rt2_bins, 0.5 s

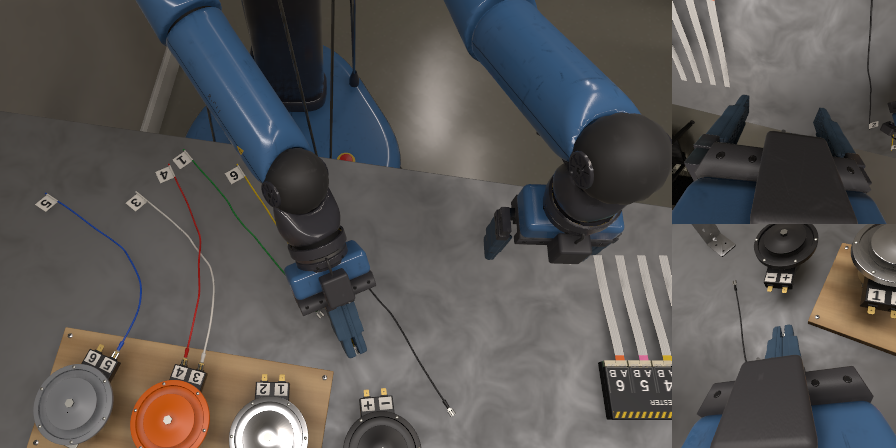R 643 158 18, 70 32 -64, 42 -91 0, 4. L 542 367 114, 0 0 -100, 0 -100 0, 94. Camera 773 140 775, -36 -1 -93, -3 100 0

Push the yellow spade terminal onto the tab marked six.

0 126 105 166 128 128 109 242 128 128 128 128 128 128 0
